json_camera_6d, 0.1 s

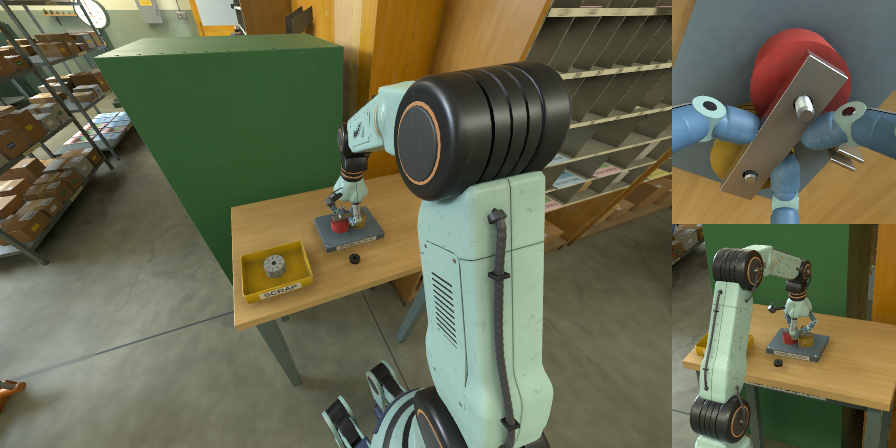R 38 -24 701, -3 69 72, -34 -69 64, 24, tips 0 -24 132, 16 10 131, -14 9 131. Camera 525, 0 -72 -70
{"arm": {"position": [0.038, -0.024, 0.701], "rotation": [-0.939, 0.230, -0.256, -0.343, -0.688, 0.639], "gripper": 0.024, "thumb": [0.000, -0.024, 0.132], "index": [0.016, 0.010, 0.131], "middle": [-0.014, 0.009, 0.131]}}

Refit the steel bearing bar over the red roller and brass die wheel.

{"arm": {"position": [0.038, -0.026, 0.699], "rotation": [-0.937, 0.232, -0.259, -0.347, -0.687, 0.638], "gripper": 0.023, "thumb": [0.000, -0.024, 0.132], "index": [0.017, 0.009, 0.131], "middle": [-0.015, 0.009, 0.131]}}
